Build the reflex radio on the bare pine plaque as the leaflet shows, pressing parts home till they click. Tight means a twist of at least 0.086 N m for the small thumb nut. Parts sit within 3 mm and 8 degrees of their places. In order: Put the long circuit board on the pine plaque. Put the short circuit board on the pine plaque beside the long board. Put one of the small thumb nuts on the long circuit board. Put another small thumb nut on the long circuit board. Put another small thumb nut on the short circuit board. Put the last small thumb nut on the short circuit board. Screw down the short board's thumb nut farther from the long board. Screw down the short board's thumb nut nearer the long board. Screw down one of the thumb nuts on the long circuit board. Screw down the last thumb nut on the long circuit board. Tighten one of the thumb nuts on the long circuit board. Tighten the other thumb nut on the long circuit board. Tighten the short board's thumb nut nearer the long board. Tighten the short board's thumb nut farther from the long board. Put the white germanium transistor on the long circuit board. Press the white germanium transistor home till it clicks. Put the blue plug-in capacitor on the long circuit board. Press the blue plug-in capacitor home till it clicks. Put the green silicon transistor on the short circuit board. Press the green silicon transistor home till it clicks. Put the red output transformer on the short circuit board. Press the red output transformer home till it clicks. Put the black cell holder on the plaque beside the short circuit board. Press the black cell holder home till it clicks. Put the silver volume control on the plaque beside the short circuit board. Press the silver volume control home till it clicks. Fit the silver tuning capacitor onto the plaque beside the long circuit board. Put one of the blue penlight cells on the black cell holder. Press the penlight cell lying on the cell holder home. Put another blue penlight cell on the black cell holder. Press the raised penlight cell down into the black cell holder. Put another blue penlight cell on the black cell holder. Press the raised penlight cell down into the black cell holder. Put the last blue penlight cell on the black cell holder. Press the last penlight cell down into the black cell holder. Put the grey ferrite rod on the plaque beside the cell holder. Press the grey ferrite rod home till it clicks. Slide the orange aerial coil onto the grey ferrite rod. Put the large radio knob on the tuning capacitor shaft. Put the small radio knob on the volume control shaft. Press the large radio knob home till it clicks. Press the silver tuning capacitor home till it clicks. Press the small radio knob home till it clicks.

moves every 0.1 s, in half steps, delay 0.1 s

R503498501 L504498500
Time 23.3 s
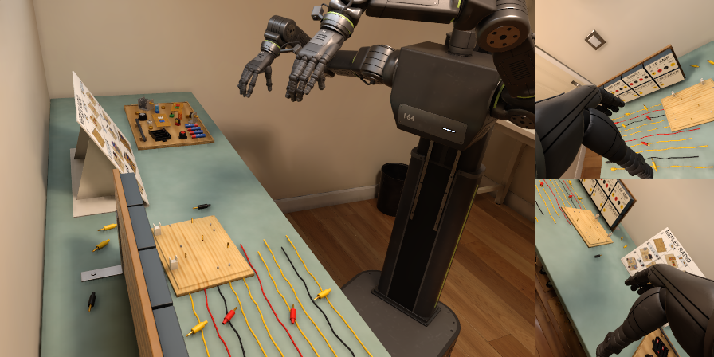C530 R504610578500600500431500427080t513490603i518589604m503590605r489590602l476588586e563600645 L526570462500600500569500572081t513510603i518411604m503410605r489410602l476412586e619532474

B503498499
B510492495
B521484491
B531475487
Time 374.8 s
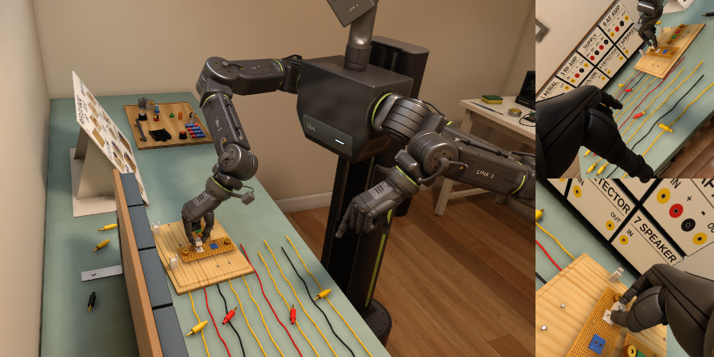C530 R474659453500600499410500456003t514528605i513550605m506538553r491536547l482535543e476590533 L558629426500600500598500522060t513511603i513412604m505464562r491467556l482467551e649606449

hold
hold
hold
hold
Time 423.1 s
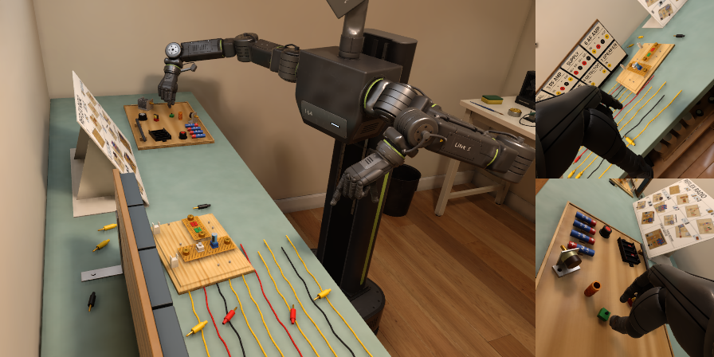C530 R419658667499600500484500401012t513522604i513557605m506536562r492534556l482533550e491600680 L559628455500600500597500522060t513511603i513412604m505464562r491467556l482467551e650607478

R503500496
hold
hold
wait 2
R503516501
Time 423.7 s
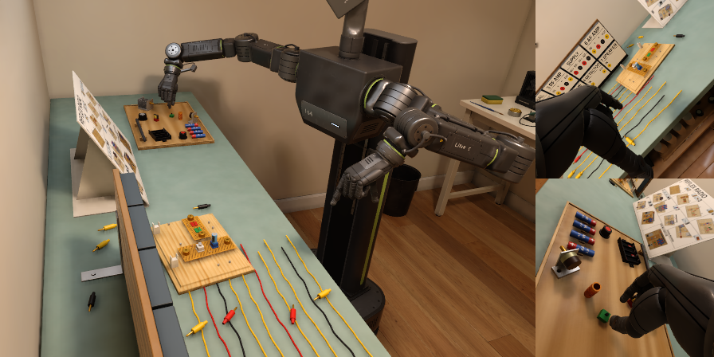C530 R419658667499600500484500401012t513522604i513557605m506536562r492534556l482533550e491600680 L559628455500600500597500522060t513511603i513412604m505464562r491467556l482467551e650607478

R503532501
R503542501
R503540501502500499500
R503536501
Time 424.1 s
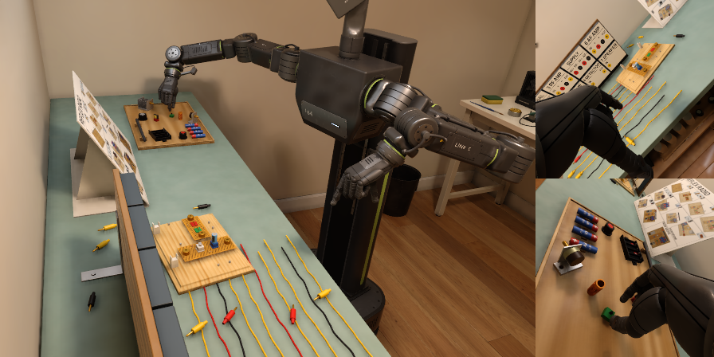C530 R419663667500600500484500401012t513522604i513557605m506536562r492534556l482533550e490601680 L559628455500600500597500522060t513511603i513412604m505464562r491467556l482467551e650607478

R503532501
R503522501500500500500
hold
hold
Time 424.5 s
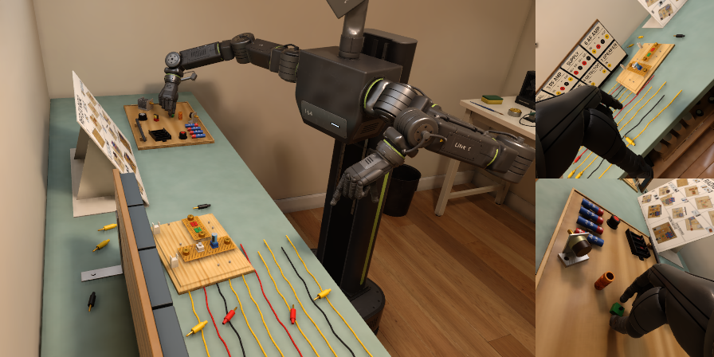C530 R419668667500600500484500401012t513522604i513557605m506536562r492534556l482533550e489601679 L559628455500600500597500522060t513511603i513412604m505464562r491467556l482467551e650607478

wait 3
Rt500502500i500497500
Rt500504500i500495500
hold
Rt500503500i500495500
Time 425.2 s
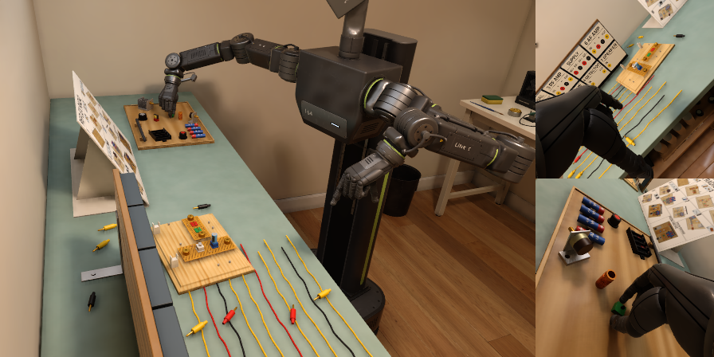C530 R419668667500600500484500401008t513524604i513554605m506536562r492534556l482533550e489601679 L559628455500600500597500522060t513511603i513412604m505464562r491467556l482467551e650607478

Rt500503500i500495500
Rt500503500i501495500
Rt500499500i500499499
Rt500504499i501494498r500500499
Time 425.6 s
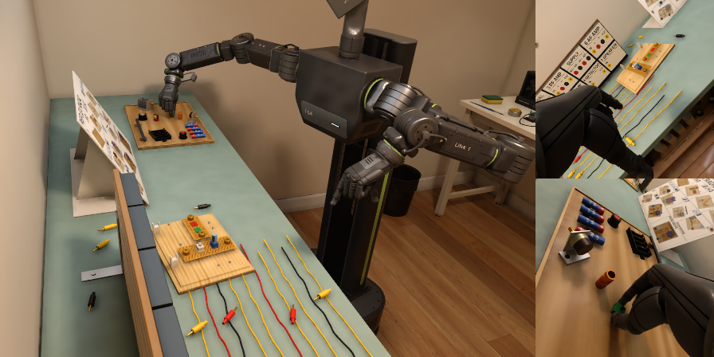C530 R419668667500600500484500401004t513526604i513551606m506536562r492534556l482533550e489601679 L559628455500600500597500522060t513511603i513412604m505464562r491467556l482467551e650607478

Rt501510497i502490496m500500498r500500498l500500498
Rt501514496i502488496m500500497
Rr500500497
R500496500i502488496m500500497l501500498
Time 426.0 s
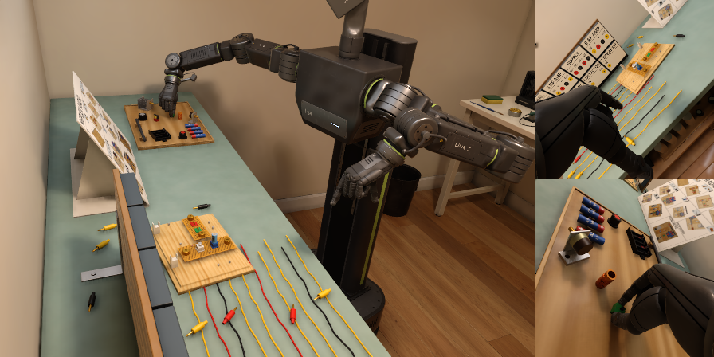C530 R419668667500600500484500401003t513527604i514549605m506536561r492534554l482533548e489601679 L559628455500600500597500522060t513511603i513412604m505464562r491467556l482467551e650607478

R500488500t502512496m500500497r499500498
R502466499r499500498l501500498
R502448499m500500497r500500498l500500498
R502452499
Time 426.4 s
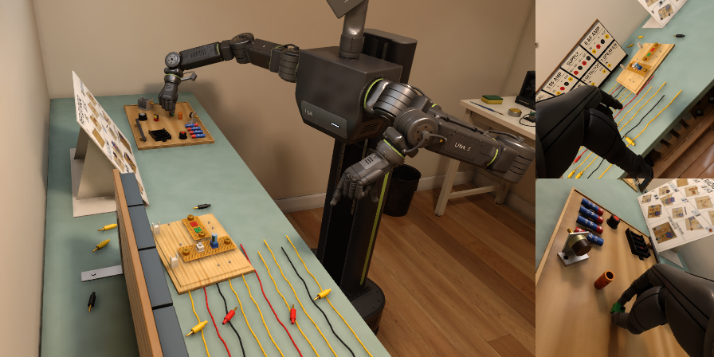C530 R419666667500600500484500401002t513528604i515549605m506536557r492534551l483533546e490601679 L559628455500600500597500522060t513511603i513412604m505464562r491467556l482467551e650607478

R503468501m500500497r500500498l500500498
hold
hold
Rm500501499r500501499l500501499
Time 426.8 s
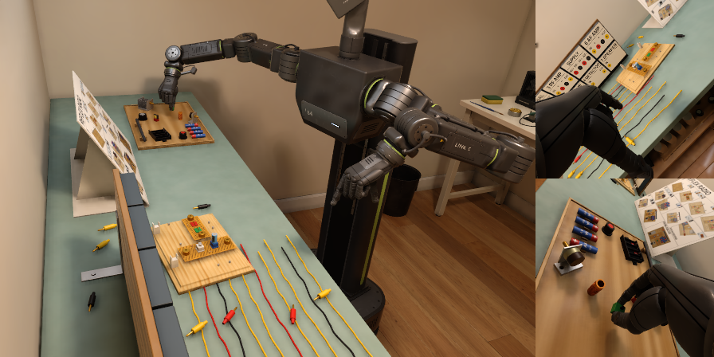C530 R419661667500600500484500401002t513528604i515549605m506537554r492533549l482533544e491600680 L559628455500600500597500522060t513511603i513412604m505464562r491467556l482467551e650607478

hold
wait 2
Rt503512496r500501499l500501499
hold
hold
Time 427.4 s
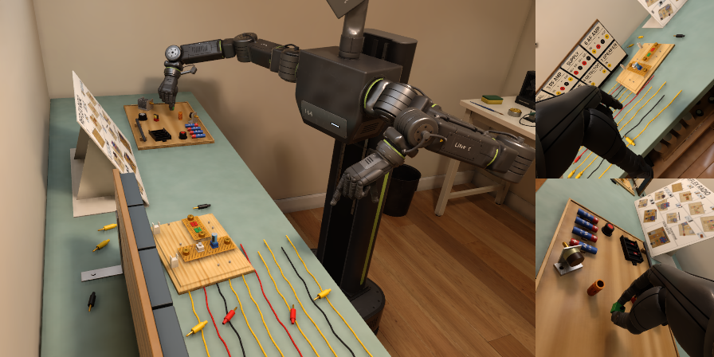C530 R419661667500600500484500401003t513528604i515549605m506537553r492535548l482534543e491600680 L559628455500600500597500522060t513511603i513412604m505464562r491467556l482467551e650607478

hold
Rr499501499
hold
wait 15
R510488466500504500500
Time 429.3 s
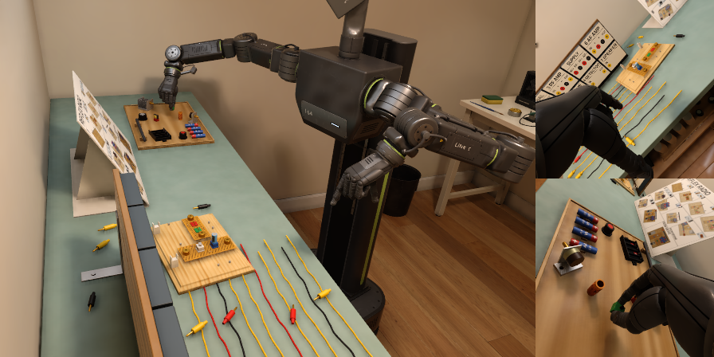C530 R419661667500600500484500401003t514528604i515549605m506537553r491536547l482535543e491600680 L559628455500600500597500522060t513511603i513412604m505464562r491467556l482467551e650607478

R519480430500510500500
R531478387500516500500
R540482355498522501500e545500524
R546488335498526501500e538500519
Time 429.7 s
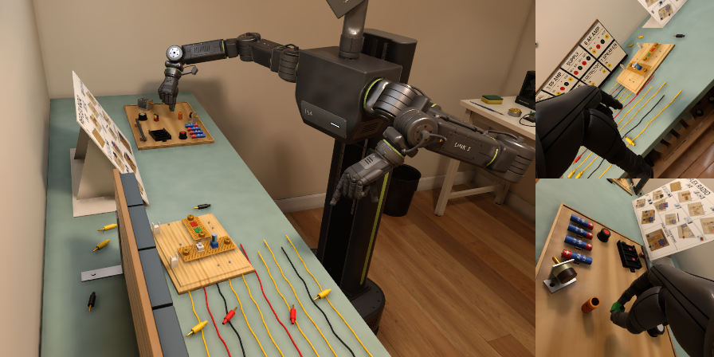C530 R421659659500600501480501402003t514528604i515549605m506537553r491536547l482535543e495600682 L559628455500600500597500522060t513511603i513412604m505464562r491467556l482467551e650607478

R548492325498526501500
R549494322498526501500
R550496321496526502500
R550496321496526502500
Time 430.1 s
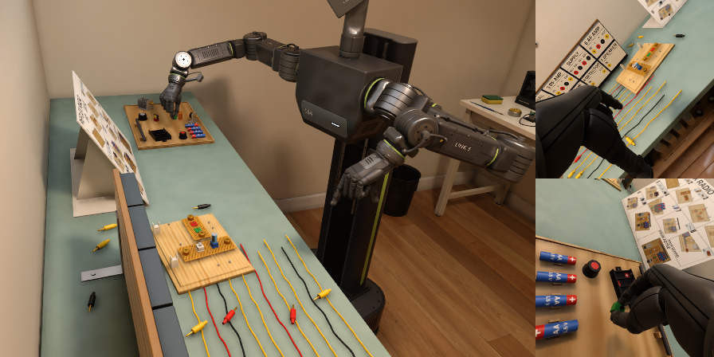C530 R428658633500600502467502406003t514528604i515549605m506537553r491536547l482535543e499599685 L559628455500600500597500523060t513511603i513412604m505464562r491467556l482467551e650607478

R550496321496526502500
R549496320496526502500
R549496320496526502500
R550496321496526500500
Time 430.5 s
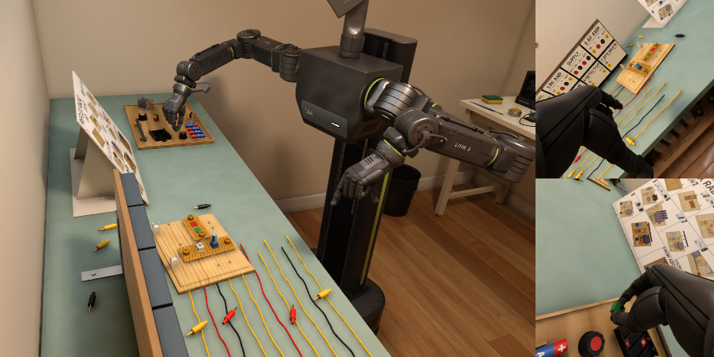C530 R435658605500600502453501412003t514528604i515549606m506537553r491536547l482535543e492597681 L559628455500600500597500523060t513511603i513412604m505464562r491467556l482467551e650607478

R549494322496528500500
R549494324496528502500
R547494323496528502500e387518362
R548494325496528502500e395512345
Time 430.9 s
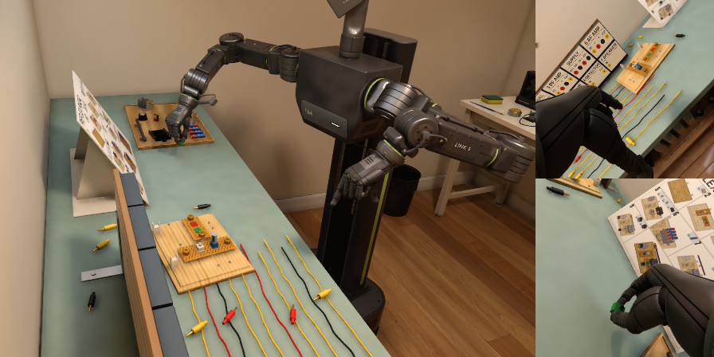C530 R443657577500600501442501419003t514528604i515549605m506537553r491536547l482535543e475600667 L559628455500600500597500523060t513511603i513412604m505464562r491467556l482467551e650607478

R548494325496528502500
R548494325498528501500
R548494325498528501500
R549496324498526501500e462496291
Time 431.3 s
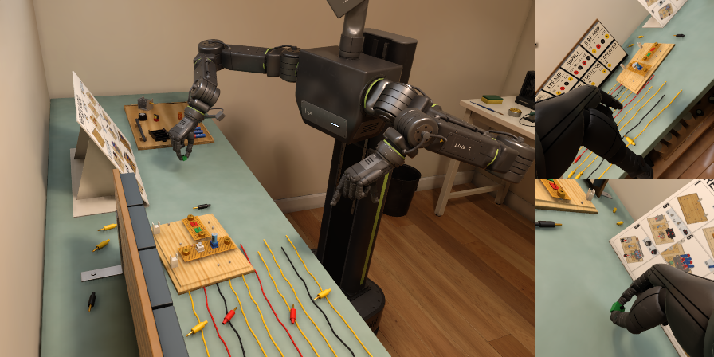C530 R450657549500600501430500428003t514528604i515549606m506537553r491536547l482535543e460602641 L559628455500600500597500523060t513511603i513412604m505464562r491467556l482467551e650607478

R552496325498526501500e484468285
R550496326498526501500e507436283 Le500500500
R549496327499526503500e535416282
R547494328499528503500e560418288 Le499494498
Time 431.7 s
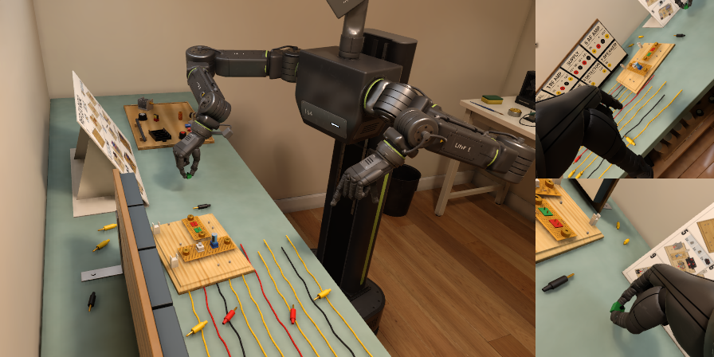C530 R459657518500600501420501441003t514528604i515549606m506537553r491536547l482535543e457596599 L559628455500600500597500523060t513511603i513412604m505464562r491467556l482467551e650607478

R545494329497528504500e584444298
R543492329496528502500e598478318
R542498337496524502500e605526337
R536510364498520501500e594562374
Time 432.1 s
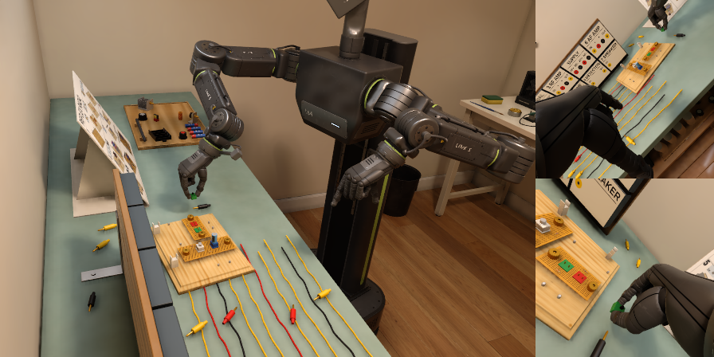C530 R466656491499600501412500453003t514528604i515549606m506537553r491536547l482535543e471590569 L559628455500600500597500523060t513511603i513412604m505464562r491467556l482467551e651607478

R528524399498516501500e581580407
R516526443
hold
hold
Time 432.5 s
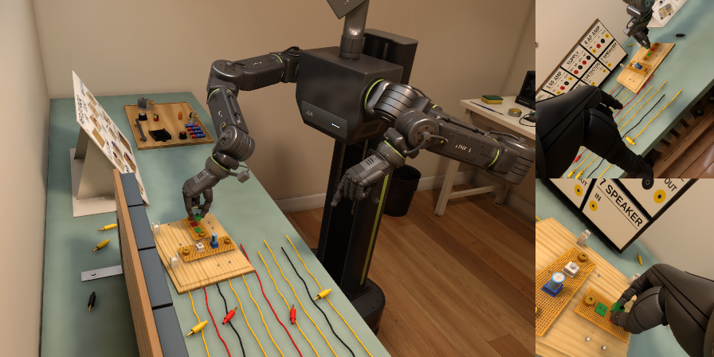C530 R471659474499600501408499461003t514528604i515549606m506537553r491536547l482535543e481600558 L559629455500600500597500522060t513511603i513412604m505464562r491467556l482467551e650607478

hold
hold
hold
hold
hold
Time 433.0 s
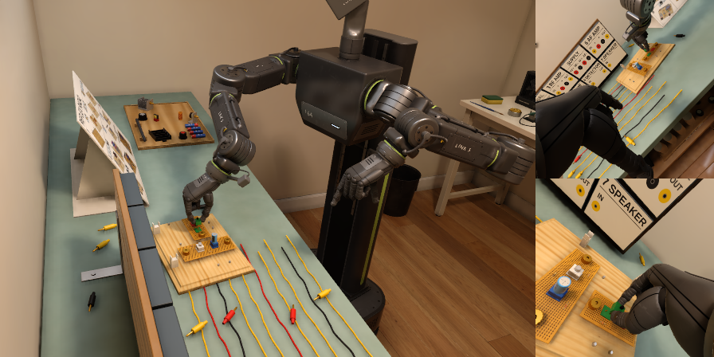C530 R471660474499600500408499461003t514528604i515549605m506537553r491536547l482535543e481600557 L559628455500600500597500522060t513511603i513412604m505464562r491467556l482467551e650607478

R498498505
hold
hold
hold
hold
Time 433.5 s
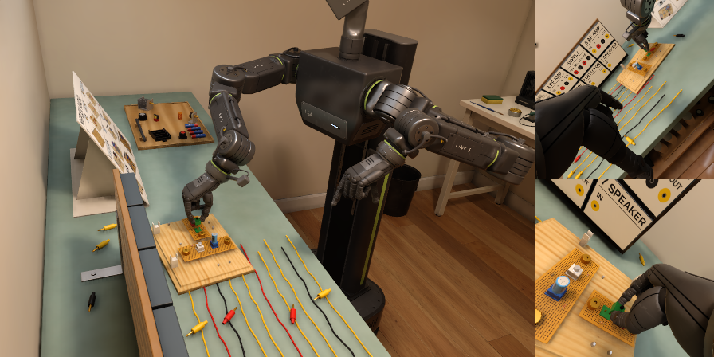C530 R470660474499600500408499461003t514528604i515549606m506537553r491536547l482535543e481600558 L559628455500600500597500522060t513511603i513412604m505464562r491467556l482467551e650608478

hold
R503500501
R505502497497500499500e505516496
R505506497e505524496
R504510498
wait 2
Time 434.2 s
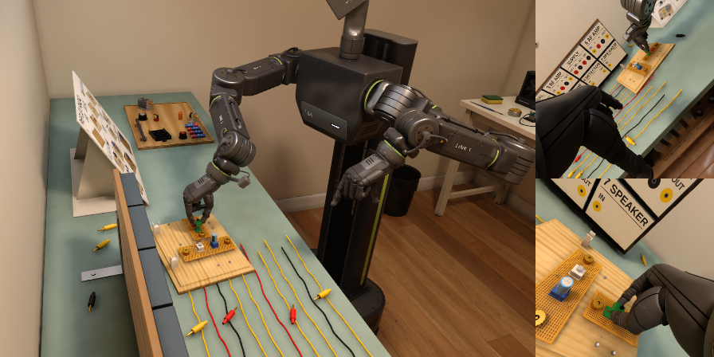C530 R471661473499600499408499461003t514528604i515549606m506537553r491536547l482535543e481603558 L559628455500600500597500522060t513511603i513412604m505464562r491467556l482467551e650607478

hold
Rt503512496
hold
hold
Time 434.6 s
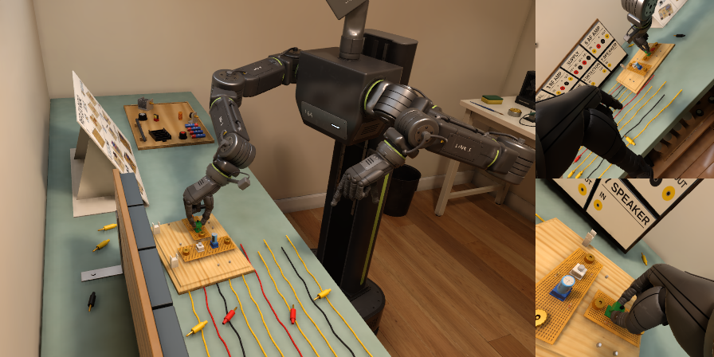C530 R471661473499600499408499461003t514528604i515549605m506537553r491536547l482535543e481604558 L559628455500600500597500522060t513511603i513412604m505464562r491467556l482467551e650607478

hold
R501502502
R501506502499502498500t500511496
R501508502
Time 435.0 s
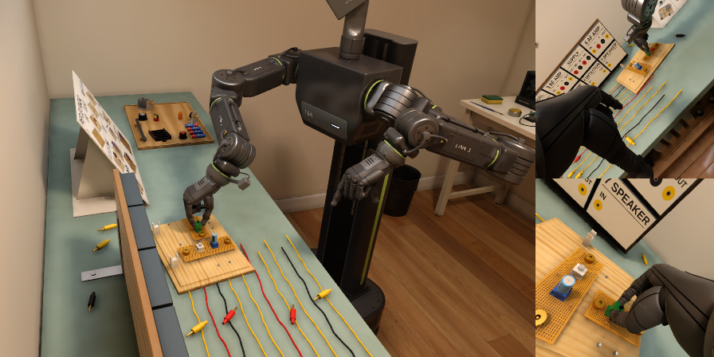C530 R471661473499600499408499461003t516528604i514549605m506537553r491536547l482535543e481604558 L559628455500600500597500522060t513511603i513412604m505464562r491467556l482467551e650607478

R501508502
R501508502
R501508502
R500508504
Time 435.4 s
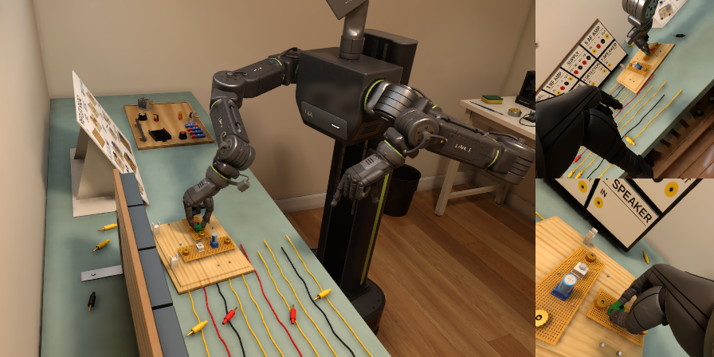C530 R471663473500600499408499462003t516528604i514549605m506537553r491536547l482535543e481605557 L559628455500600500597500522060t513511603i513412604m505464562r491467556l482467551e650607478

hold
hold
Rt499511497i501487495
hold
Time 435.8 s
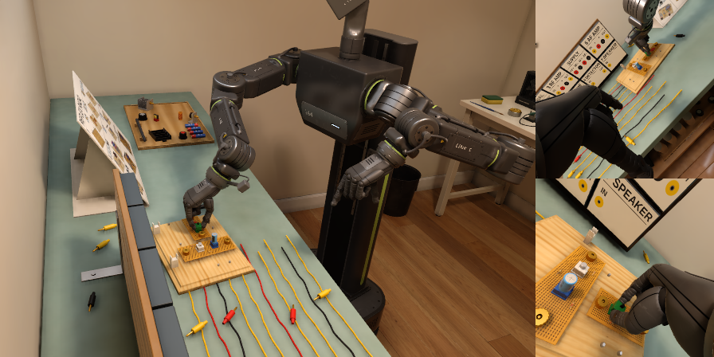C530 R471663473500600499408499462003t516528604i514549605m506537553r491536547l482535543e481605557 L559628455500600500597500522060t513511603i513412604m505464562r491467556l482467551e650607478

hold
R499502503
R499496503
R500492504500498500500
R501486506492484497500
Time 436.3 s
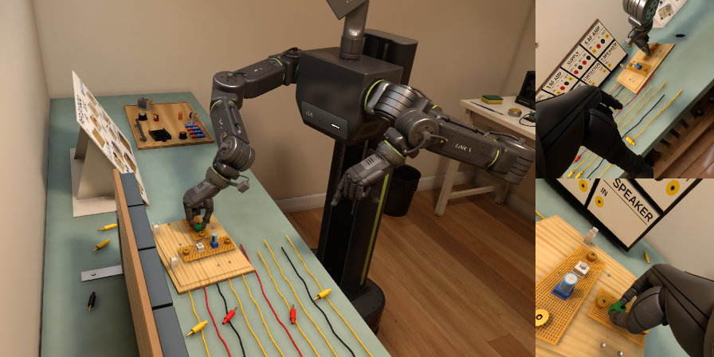C530 R471663473500600499408499462003t515527604i513549605m506537553r491536547l482535543e481605557 L559628455500600500597500522060t513511603i513412604m505464562r491467556l482467551e650607478

R500484509484472495500
R500490509484474495500
R499500507489482496500
hold
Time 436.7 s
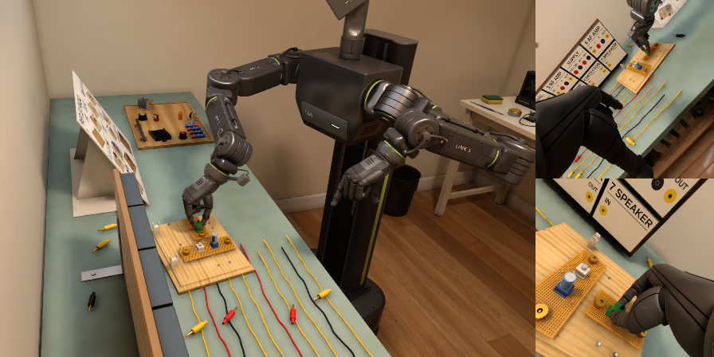C530 R471662473502600493412499452003t515527604i513549605m506537553r491536547l482535543e476604562 L559628455500600500597500522060t513511603i513412604m505464562r491467556l482467551e650607478

hold
Rt499512496
hold
hold
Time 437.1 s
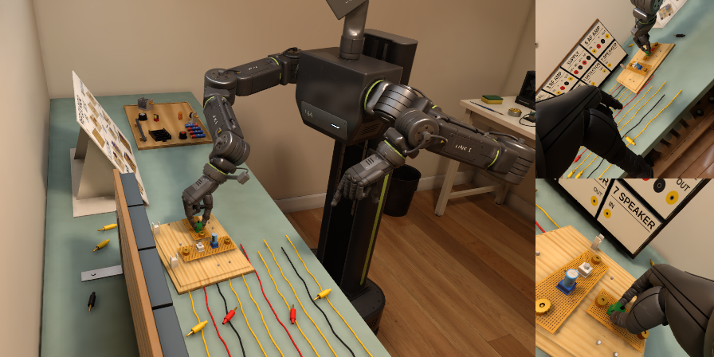C530 R471662473503600491414498449003t514527604i513549605m506537553r491536547l482535543e475605563 L559628455500600500597500523060t513511603i513412604m505464562r491467556l482467551e650607478

hold
R498500501499504498500
R498500501499506498500
R498504501
